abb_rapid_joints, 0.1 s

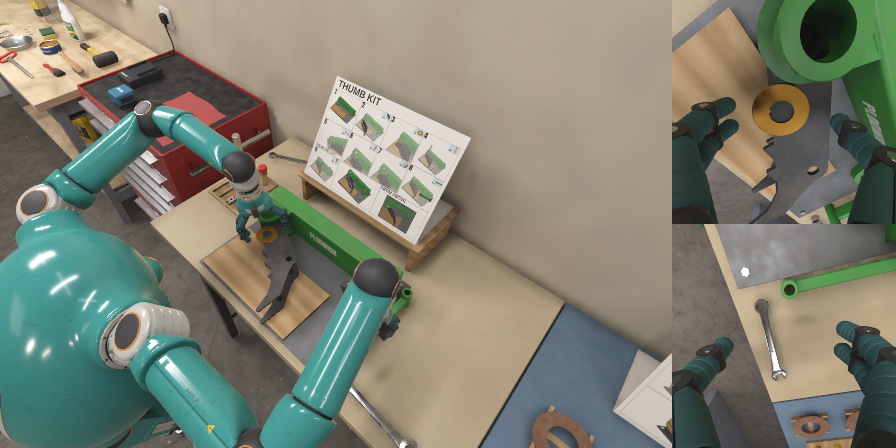R joints 143 120 -100 104 105 -107 23, 359 -513 164, -1 0 -100, 98 -17 -1, 98, tips 0 -58 146, 12 57 147, -12 57 147. L joints 132 32 -82 92 -75 82 53, 444 -94 107, 10 -7 -99, 81 -57 12, 89, tips 0 54 145, 12 -53 147, -12 -52 147. Torso joints 407. Base. Camera 81 -682 900, 49 44 -75, 67 -74 0
T_ROB_R: MoveAbsJ [142.7,120.3,-100.4,103.9,104.7,-107.3,23.1], vmax, fine, tool0;
T_ROB_R: g_MoveTo 97.7;
T_ROB_R: Set_thumb [0.0,-58.0,145.7];
T_ROB_R: Set_index [11.5,56.6,146.8];
T_ROB_R: Set_middle [-11.5,57.0,146.7];
T_ROB_L: MoveAbsJ [132.3,31.7,-81.8,92.2,-75.4,81.9,53.2], vmax, fine, tool0;
T_ROB_L: g_MoveTo 89.1;
T_ROB_L: Set_thumb [0.0,53.6,145.3];
T_ROB_L: Set_index [11.5,-52.8,146.8];
T_ROB_L: Set_middle [-11.5,-52.4,146.7];
Set_torso [406.6];
Set_base [0.0,0.0,0.0];

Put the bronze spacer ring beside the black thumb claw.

T_ROB_R: MoveAbsJ [142.6,120.3,-100.4,103.8,104.7,-107.3,23.0], vmax, fine, tool0;
T_ROB_R: g_MoveTo 98.5;
T_ROB_R: Set_thumb [0.0,-58.2,145.7];
T_ROB_R: Set_index [11.5,57.0,146.8];
T_ROB_R: Set_middle [-11.5,56.9,147.2];
T_ROB_L: MoveAbsJ [133.7,30.0,-81.0,90.1,-75.8,81.7,53.5], vmax, fine, tool0;
T_ROB_L: g_MoveTo 89.7;
T_ROB_L: Set_thumb [0.0,53.9,145.3];
T_ROB_L: Set_index [11.5,-52.6,146.7];
T_ROB_L: Set_middle [-11.5,-52.6,146.6];
Set_base [0.0,-0.1,0.0];
